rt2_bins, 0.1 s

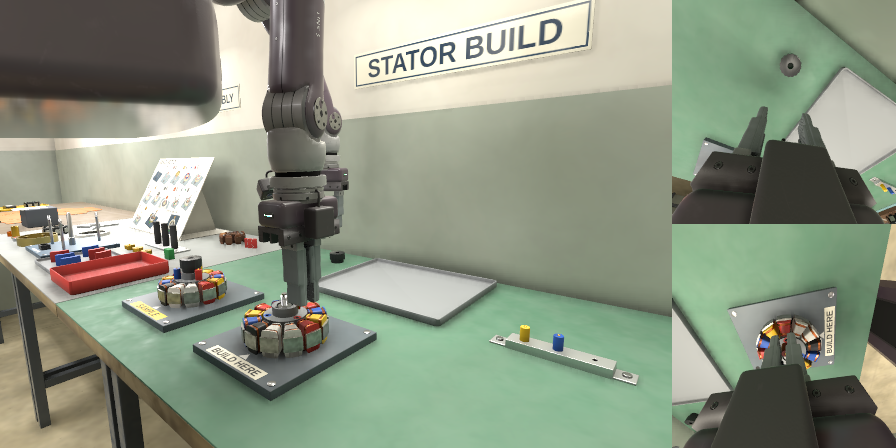R 259 -34 85, 0 -1 -100, -97 -25 0, 11. L 495 300 110, -1 -1 -100, 57 -82 0, 46. Base. Camera 36 -474 259, 52 84 -17, 85 -53 -2

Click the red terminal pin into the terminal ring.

0 128 128 128 128 128 128 255 128 128 128 128 128 128 131 128 128 128
